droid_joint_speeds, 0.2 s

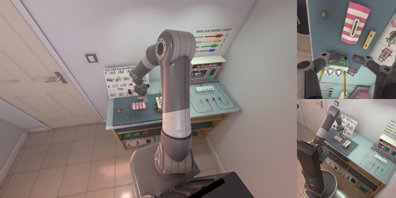R joints 20 33 24 112 -46 47 16, 571 -48 153, 3 -15 -99, 100 -2 4, 28, tips 0 -27 158, 30 124 157, 0 24 160, -30 124 157. Torso joints 869. Base. Head -21 52. Camera 10 129 882, 58 -23 -78, -36 -93 0

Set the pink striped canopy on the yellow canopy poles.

[-0.63, 0.57, -0.34, -0.49, -0.16, 0.17, 0.91, 0.81, 0.000, 0.000, 0.000, 0.000, 0.000, 0.000, 0.000, 0.000, 0.000, 0.000, 0.000, 0.000, 0.000, 0.000, 0.000, 0.00, 0.00, 0.00]
